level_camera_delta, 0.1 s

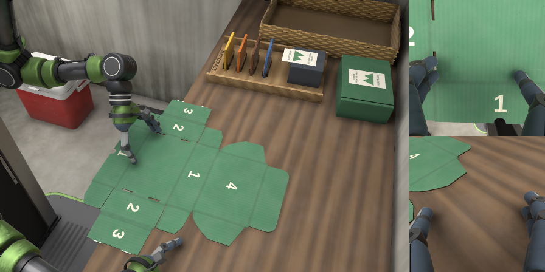R -39 844 353, 79 51 35, 42 -3 -91, 126, tips 0 -75 145, 12 74 146, -12 74 147. L -181 838 730, 36 93 -11, -42 6 -91, 110, tips 0 64 146, 12 -63 147, -12 -63 146. Base. Camera 1687, 0 74 67, 100 0 0

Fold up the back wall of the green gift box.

R494496502500500500500t500500500i500500500m500500500 L494497502500500499500t500500500i500500500m500500500
